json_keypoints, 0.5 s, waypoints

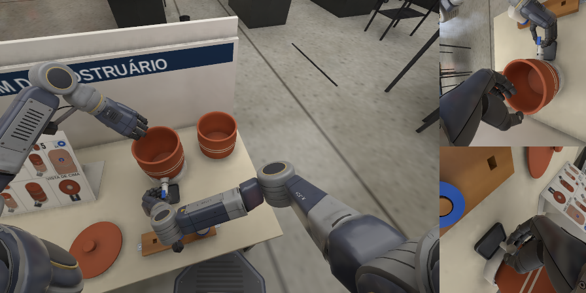R 355 208 69, 78 -13 -61, -10 94 -33, 16, tips 15 31 124, 21 60 125, 3 63 125, -13 56 122, -27 58 109. L 499 293 282, 50 11 -86, 40 85 35, 36, tips 15 -21 124, 21 -72 125, 4 -72 125, -13 -73 122, -27 -75 109. Base. Head 0 54. Camera 106 2 737, 58 0 -81, 0 -100 0
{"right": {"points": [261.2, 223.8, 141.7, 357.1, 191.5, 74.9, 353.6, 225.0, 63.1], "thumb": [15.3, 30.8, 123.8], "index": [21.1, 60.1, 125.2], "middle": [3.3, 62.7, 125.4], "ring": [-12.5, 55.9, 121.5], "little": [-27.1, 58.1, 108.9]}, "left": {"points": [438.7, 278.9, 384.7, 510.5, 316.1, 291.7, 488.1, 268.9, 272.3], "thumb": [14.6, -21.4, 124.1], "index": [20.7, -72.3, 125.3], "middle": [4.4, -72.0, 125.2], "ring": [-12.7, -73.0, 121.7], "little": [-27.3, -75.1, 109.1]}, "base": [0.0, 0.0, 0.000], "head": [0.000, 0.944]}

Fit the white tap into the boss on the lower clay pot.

{"right": {"points": [267.1, 211.2, 146.9, 359.7, 198.2, 70.9, 357.4, 218.9, 67.5], "thumb": [14.8, 42.7, 120.6], "index": [20.8, 54.3, 122.3], "middle": [3.9, 55.3, 122.4], "little": [-27.2, 58.1, 108.9]}, "left": {"points": [438.7, 279.1, 384.6, 510.5, 316.4, 291.8, 488.0, 269.0, 272.2], "thumb": [14.8, -21.3, 124.1], "index": [20.4, -72.5, 125.0], "ring": [-12.6, -72.2, 121.7], "little": [-27.5, -75.4, 109.0]}}
